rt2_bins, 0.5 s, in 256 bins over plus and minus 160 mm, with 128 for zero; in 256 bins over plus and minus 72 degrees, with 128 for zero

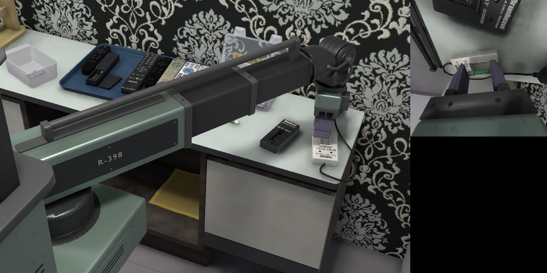R 599 -351 58, -13 -2 -99, 97 21 -13, 44. Camera -529 -518 869, 73 30 -61, 40 -92 3

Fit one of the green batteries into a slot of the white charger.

0 131 116 128 128 128 133 149
